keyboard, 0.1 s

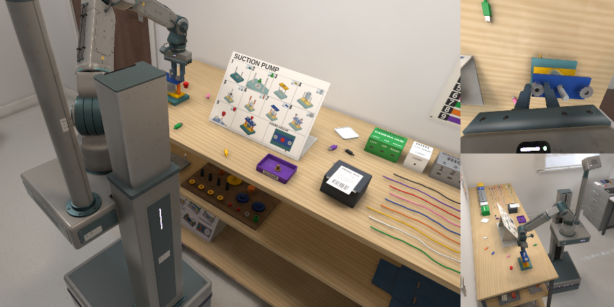R -183 631 1323, -1 100 0, -89 -1 45, 27. Base. Camera 751, 4 62 79, 100 -7 0

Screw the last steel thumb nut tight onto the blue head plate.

> z15
